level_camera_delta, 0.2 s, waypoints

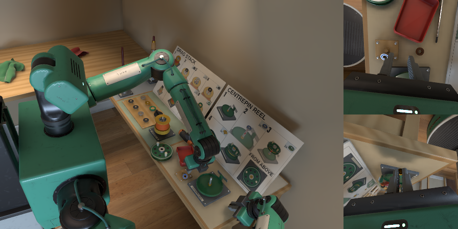R 284 900 588, -33 77 55, -62 27 -74, 8. L 148 905 761, -11 94 31, 92 -2 40, 33. Base. Camera 949, 4 63 77, 100 -6 0

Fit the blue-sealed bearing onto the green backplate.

R500499501500499499492 L472504467528512513500 B500500500
